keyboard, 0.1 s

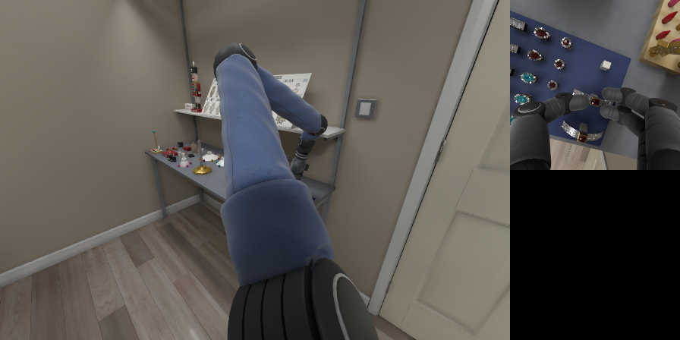R 191 477 917, -16 97 19, 48 -9 87, 18, tips 0 -21 158, 15 19 160, -15 19 160. Base. Head -72 22. Camera 1284, 0 39 92, 100 0 0

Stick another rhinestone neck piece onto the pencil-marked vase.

> a1 f1 x1
